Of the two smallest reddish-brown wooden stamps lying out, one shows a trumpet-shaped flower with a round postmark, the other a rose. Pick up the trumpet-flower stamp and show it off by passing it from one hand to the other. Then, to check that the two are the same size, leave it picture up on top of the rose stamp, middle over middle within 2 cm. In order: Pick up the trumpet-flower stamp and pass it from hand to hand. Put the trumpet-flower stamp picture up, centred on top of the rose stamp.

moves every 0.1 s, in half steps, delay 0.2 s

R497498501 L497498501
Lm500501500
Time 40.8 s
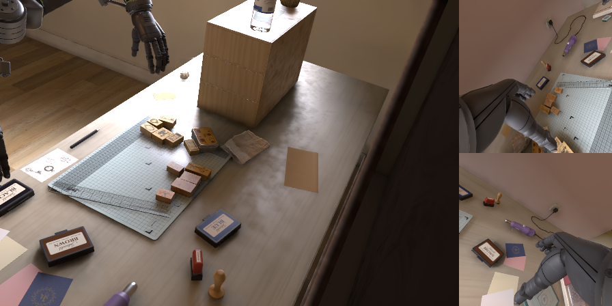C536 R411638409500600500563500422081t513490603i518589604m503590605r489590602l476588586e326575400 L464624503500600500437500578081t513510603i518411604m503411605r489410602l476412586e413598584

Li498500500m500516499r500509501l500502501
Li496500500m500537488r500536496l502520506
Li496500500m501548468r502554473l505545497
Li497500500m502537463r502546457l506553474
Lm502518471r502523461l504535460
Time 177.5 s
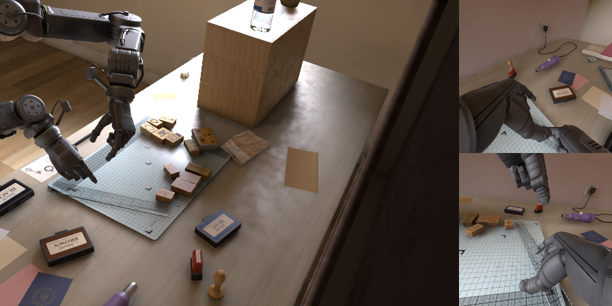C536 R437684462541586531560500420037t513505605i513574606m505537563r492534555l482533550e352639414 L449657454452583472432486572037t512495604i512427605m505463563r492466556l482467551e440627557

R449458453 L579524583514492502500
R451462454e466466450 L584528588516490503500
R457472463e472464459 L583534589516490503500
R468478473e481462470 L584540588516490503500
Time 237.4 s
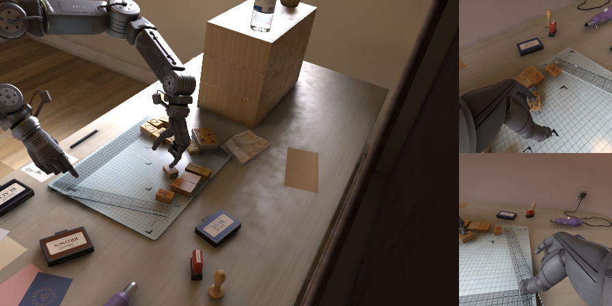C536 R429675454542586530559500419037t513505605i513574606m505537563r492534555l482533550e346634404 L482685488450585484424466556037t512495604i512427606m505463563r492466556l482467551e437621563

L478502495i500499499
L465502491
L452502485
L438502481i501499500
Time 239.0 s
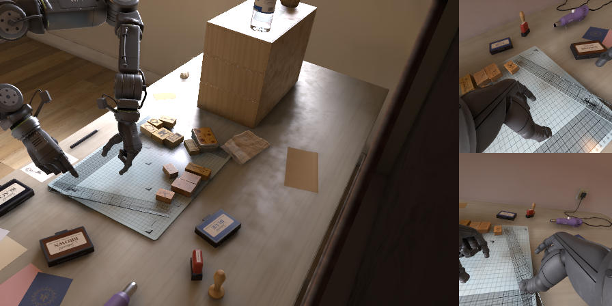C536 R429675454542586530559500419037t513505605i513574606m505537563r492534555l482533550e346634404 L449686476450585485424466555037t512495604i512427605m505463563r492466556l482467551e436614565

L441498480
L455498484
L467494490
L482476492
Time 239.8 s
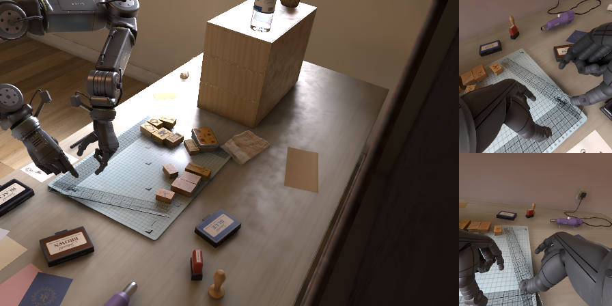C536 R429675454542586530559500419037t513505605i513574606m505537563r492534555l482533550e346634404 L436682470450585484424466556037t512495604i512427605m505463563r492466556l482467551e437618564

R550526551 L565390463474494490500
R550536551 L565400461474496490500
R542540543 L559412465475496491500
R526540529 L545430472482496492500
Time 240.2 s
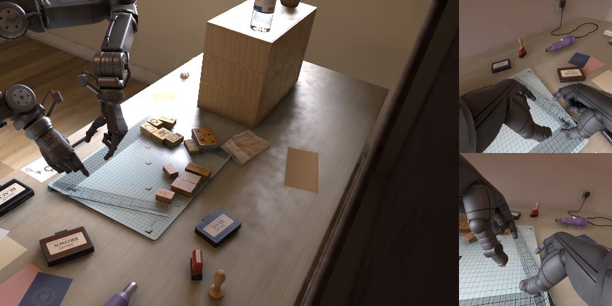C536 R435678460542586530559500419037t513505605i513574606m505537563r492534555l482533550e350635409 L444666465455585473421476557037t512495604i512427605m505463563r492466556l482467551e436611565

R516534518 L531446479487496494500
R507522510500502500500 L517466486
hold
hold
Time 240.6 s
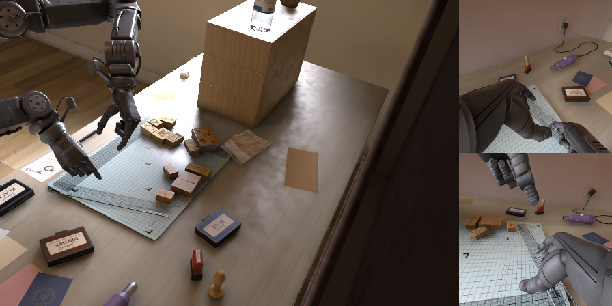C536 R440684465542586530559500419037t513505605i513574606m505537563r492534555l482533550e354638416 L452655461459584465419485557037t512495604i512427605m505463563r492466556l482467551e436613564

L498496499498500499500
hold
hold
hold
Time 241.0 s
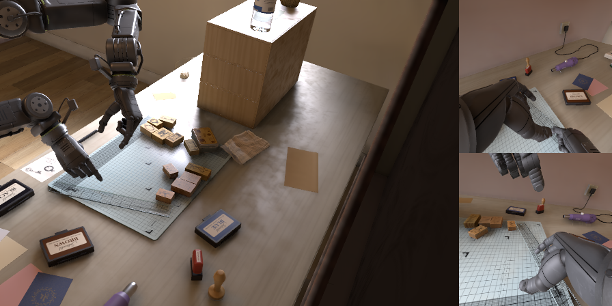C536 R440685465542586530559500419037t513505605i513574606m505537563r492534555l482533550e355639418 L453654460460584463419486557037t512495604i512427605m505463563r492466556l482467551e437614564

R489486495 L513504515502500501500
R482474487e489496480 L530510531505502502500
R467462472 L554522555512502503500
R453456459 L573534572515504505500
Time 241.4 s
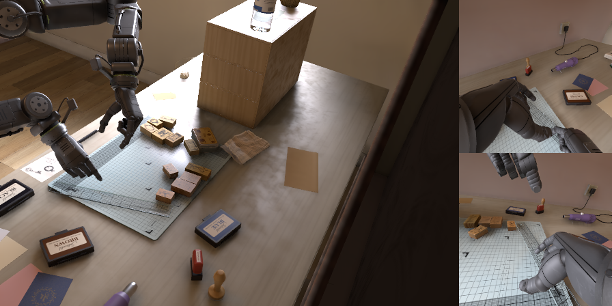C536 R440684465542586530559500419037t513505605i513574606m505537563r492534555l482533550e354639418 L454654461459584464419486557037t512495604i512427605m505463563r492466556l482467551e436613564

R449458453 L585546584517504506500
R451464454 L591556586518504508500
R460472462 L589568586518502508500
R468478473 L582578581519502506500
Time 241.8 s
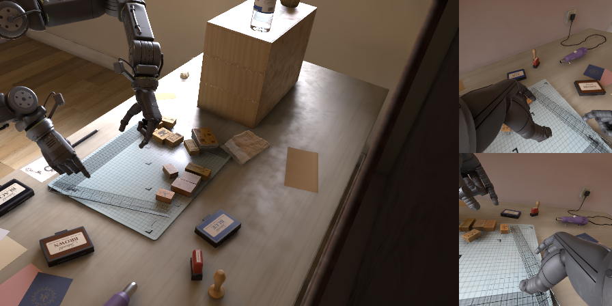C536 R433678459542586530559500419037t513505605i513574606m505537563r492534555l482533550e350637410 L465660472456585471421479558037t512495604i512427605m505463563r492466556l482467551e435607566

L568582568517504506500
R488492492 L553580554515504505500
L536568538512502503500
L522554525
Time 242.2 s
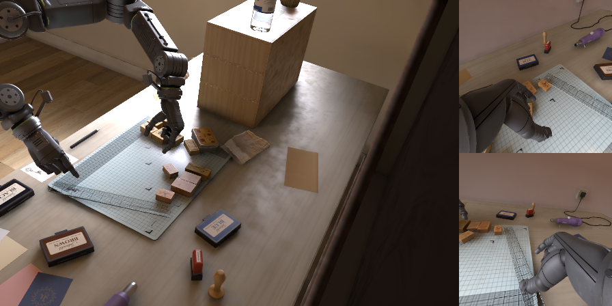C536 R429675454542586530559500419037t513505605i513574606m505537563r492534555l482533550e346635404 L478672484452585479423470556037t512495604i512427605m505463563r492466556l482467551e436611565

L510534513506500501500
hold
hold
hold
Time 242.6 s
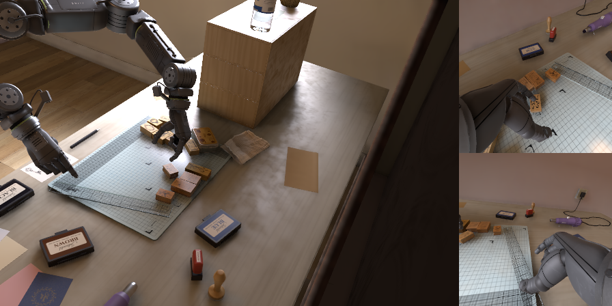C536 R429675454542586530559500419037t513505605i513574606m505537563r492534555l482533550e346634404 L482680488450585483424466556037t512495604i512427605m505463563r492466556l482467551e437617564

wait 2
L497506501
L497516501
L497524501
L497526501
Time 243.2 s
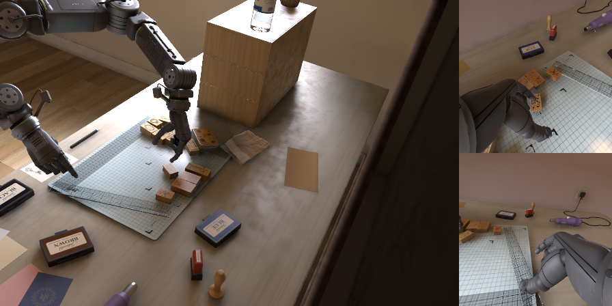C536 R429675454542586530559500419037t513505605i513574606m505537563r492534555l482533550e346634404 L482681488450585484424466555037t512495604i512427605m505463563r492466556l482467551e437618563

L497524501
L496518500
L496512500
hold
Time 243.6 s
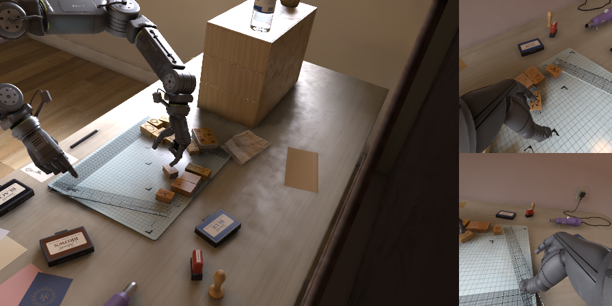C536 R429675454542586530559500419037t513505605i513574606m505537563r492534555l482533550e346634404 L482685488450585484424466555037t512495604i512427605m505463563r492466556l482467551e437620563

L487506499
L478504495i500499501
L463504490
L452504485
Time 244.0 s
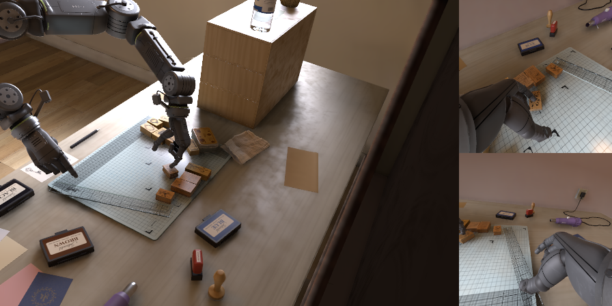C536 R429675454542586530559500419037t513505605i513574606m505537563r492534555l482533550e346634404 L482686488451586484424467555037t512495604i512427605m505463563r492466556l482467551e437621563

L436506480i501498500
L427506476
L426502476
L424498475
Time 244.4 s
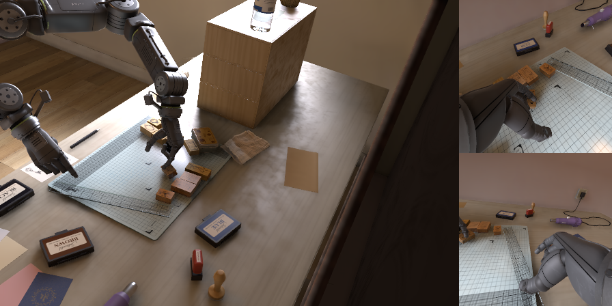C536 R429675454542586530559500419037t513505605i513574606m505537563r492534555l482533550e346634404 L476686486451586484424467555037t512495604i513427606m505463563r492466556l482467551e437618564

L422496474i499501500
L422496474
L422498474
L424498475
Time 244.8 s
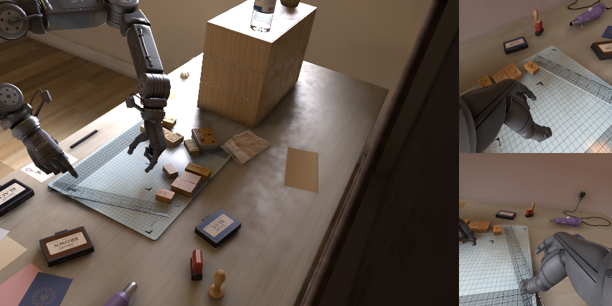C536 R429675454542586530559500419037t513505605i513574606m505537563r492534555l482533550e346634404 L465686482451586484424466555038t512495604i513426605m505463563r492466556l482467551e436614565

L422498474
L422498474
L422498474
L424498475
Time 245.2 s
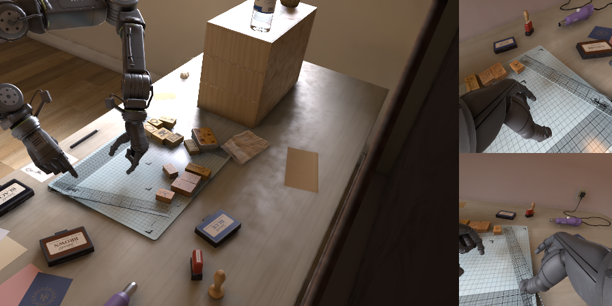C536 R429675454542586530559500419037t513505605i513574606m505537563r492534555l482533550e346634404 L453686478451585484424466555037t512495604i512427605m505463563r492466556l482467551e436613565

L432498476
L442498478
L455498484
L467494490
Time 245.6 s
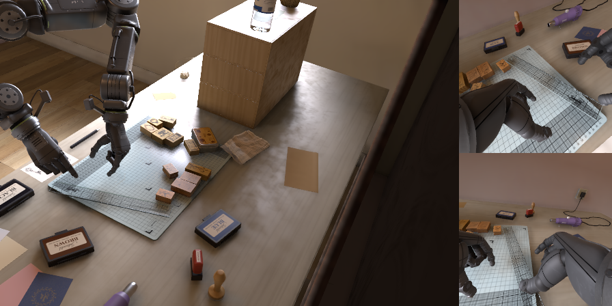C536 R429675454542586530559500419037t513505605i513574606m505537563r492534555l482533550e346634404 L442686474450585484424466555037t512495604i512427605m505463563r492466556l482467551e436616564

L481476494
R499498502 L494454493
R509502510 L513422486493500497500
R521506522 L532398477484498493500
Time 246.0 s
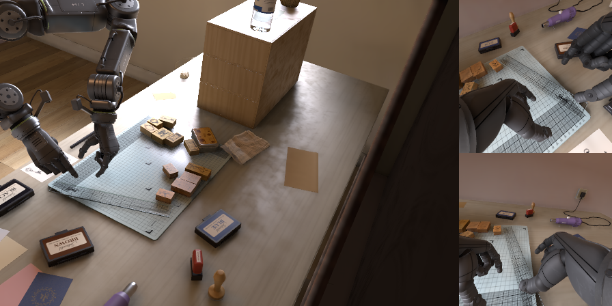C536 R429675454542586530559500419037t513505605i513574606m505537563r492534555l482533550e346634404 L436686471450585484424466555037t512495604i512427605m505463563r492466556l482467551e437618564

R538516537501498498500 L552386466476496489500
R550524549 L564388461474494489500
R550536549 L564398461474494490500
R542540543 L558412463477496492500
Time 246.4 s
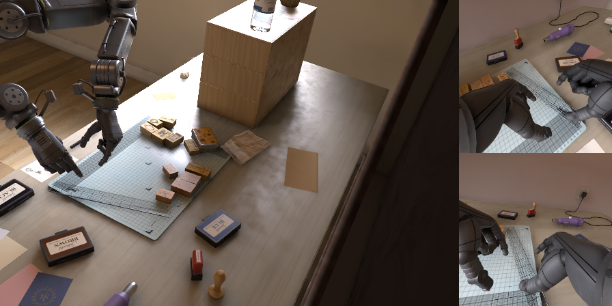C536 R432676457542586530559500419037t513505605i513574606m505537563r492534555l482533550e348635407 L440672468453586478422472557037t512495604i512427605m505463563r492466556l482467551e436612565

R528540530 L544430471481496494500
R515532520 L529446478487498494500
R507522510 L516466488491498496500
hold
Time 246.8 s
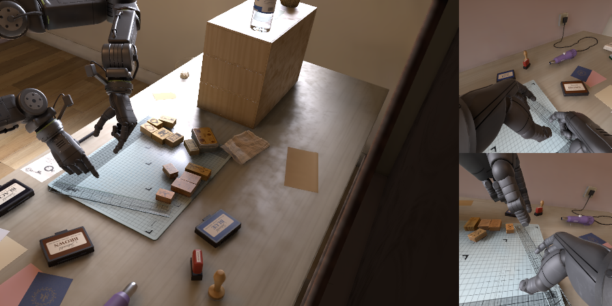C536 R439682464542586531559500419037t513505605i513574606m505537563r492534555l482533550e354638415 L450658462458584467420483557037t512495604i512427605m505463563r492466556l482467551e436612565

hold
hold
hold
R491486496 L513502515504500502500
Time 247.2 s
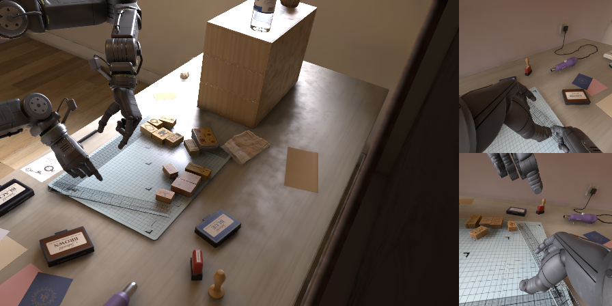C536 R440685465542585531559500419037t513505605i513574606m505537563r492534555l482533550e354639417 L453654460460584463419486557037t512495604i512427605m505463563r492466556l482467551e436613564

R482474487 L530510531508502501500
R467462472 L555522553512502503500
R453456459 L574532570515504505500
R449458453e462486443 L584544581516504507500
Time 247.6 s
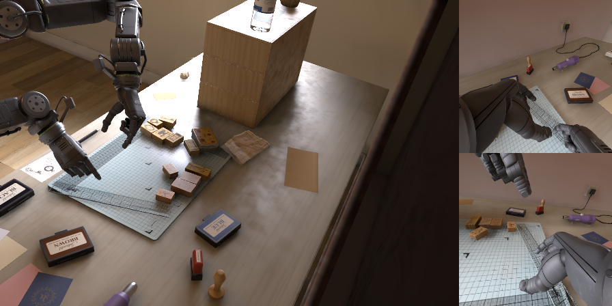C536 R439683464542585531559500419037t513505605i513574606m505537563r492534555l482533550e354639416 L455655463459584465420484557037t512495604i512427605m505463563r492466556l482467551e436611565

R450464456 L589554586516504507500
R458472462 L587566585519502506500
R468478473 L582574581519502506500
L568580568517502506500
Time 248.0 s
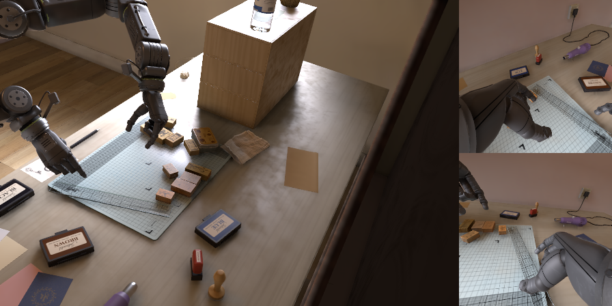C536 R432677457542585531559500419037t513505605i513574606m505537563r492534555l482533550e349636408 L468662475454585473422476557037t512495604i512427605m505463563r492466556l482467551e434607566

R488492492 L553578554515504505500
L534568537512502503500
L520554524510502502500
L510534513
